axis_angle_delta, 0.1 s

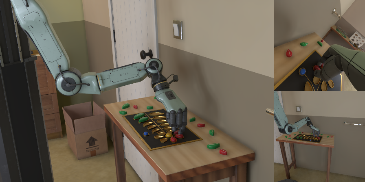R 538 300 26, 0 0 -100, 92 -40 0, 8, tips 20 38 149, 21 76 150, 8 53 82, -13 49 73. Base. Camera 1219 -773 575, -60 74 -29, 79 61 -7

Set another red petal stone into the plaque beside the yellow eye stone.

position: -0.1 0.1 1.7; gripper: 1.2; thumb: 0.0 -0.4 0.0; index: -0.1 0.2 0.0; middle: 0.0 0.0 0.1; ring: 0.0 0.0 0.0
base: 0.0 0.0 0.0
